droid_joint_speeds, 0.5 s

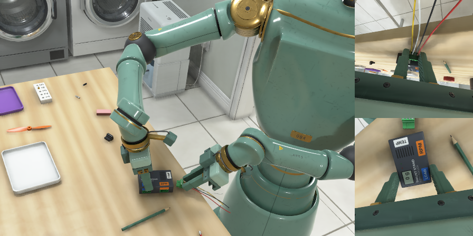R joints 49 59 -47 94 117 -109 121, 451 -352 836, -12 23 -96, 87 49 1, 59. L joints 43 -14 -64 77 51 -74 14, 410 -250 825, 18 -63 -75, 96 28 -1, 19. Torso joints 298. Camera 1184 -91 1658, -76 -21 -62, -35 93 12

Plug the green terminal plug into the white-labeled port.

[-0.04, 0.06, 0.00, 0.06, -0.06, 0.16, 0.27, 0.58, 0.00, -0.04, 0.00, -0.04, -0.04, 0.00, 0.05, 1.00, 0.000]
